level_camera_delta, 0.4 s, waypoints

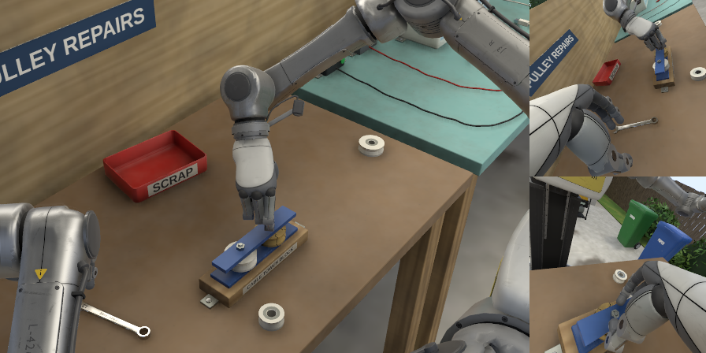R 16 783 881, 14 99 -5, -3 -4 -100, 12, tips 16 30 122, 18 71 124, 6 46 80, -11 44 71. L -250 680 606, 0 100 0, -8 0 -100, 47, tips 13 -19 134, 26 -82 135, 6 -82 135, -11 -44 71. Base. Camera 861, 0 61 79, 100 -1 0

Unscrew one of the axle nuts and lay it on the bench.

R500502500499606502499t500500500i500501500m500500500r500500500 L500500500500500500499t500499499m500500500r500500500 B500500500
